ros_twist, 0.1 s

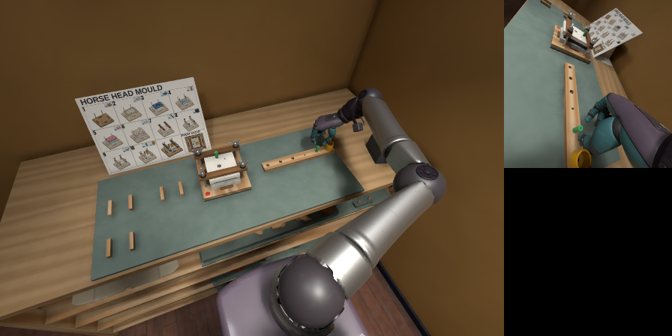R 549 -344 85, 0 0 -100, 52 85 0, 12, tips 15 28 124, 15 66 125, 6 43 74, -10 40 66, -21 39 60. Base. Camera 14 126 751, 59 -20 -78, -32 -95 0

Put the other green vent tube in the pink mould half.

twist: {linear: {x: 0.002, y: 0.005, z: -0.032}, angular: {x: 0.00, y: 0.00, z: 0.00}}
gripper: {position: 0.012}
thumb: {thumb_x: 0.000, thumb_y: 0.000, thumb_z: 0.000}
index: {index_x: 0.000, index_y: 0.000, index_z: 0.000}
middle: {middle_x: 0.000, middle_y: 0.000, middle_z: 0.000}
ring: {ring_x: 0.000, ring_y: 0.000, ring_z: 0.000}
little: {little_x: 0.000, little_y: 0.000, little_z: 0.000}
cmd_vel: {linear: {x: 0.000, y: 0.000}, angular: {z: 0.00}}
